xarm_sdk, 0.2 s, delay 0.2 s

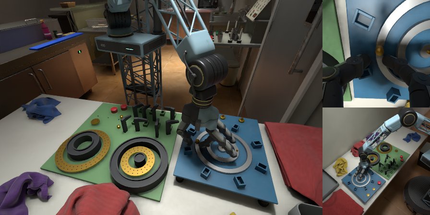R 492 660 80, -1 0 -100, -19 98 0, 20, tips 0 -22 176, 30 125 156, 0 21 178, -30 125 156. Camera 889 744 533, -70 -39 -60, -47 88 -3
arm.set_servo_cartesian([492.0, 660.3, 79.9, 179.9, -0.5, -169.3])
arm.set_gripper_position(111)
arm.move_thumb(0.0, -22.4, 175.8)
arm.move_index(30.3, 125.2, 156.3)
arm.move_middle(0.0, 20.8, 178.1)
arm.move_ring(-30.3, 125.1, 156.4)

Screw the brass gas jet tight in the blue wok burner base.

arm.set_servo_cartesian([475.0, 666.9, 79.4, 177.7, -0.4, -164.4])
arm.set_gripper_position(106)
arm.move_thumb(0.0, -21.4, 175.7)
arm.move_middle(0.0, 20.3, 178.3)
arm.move_ring(-30.3, 125.2, 156.3)
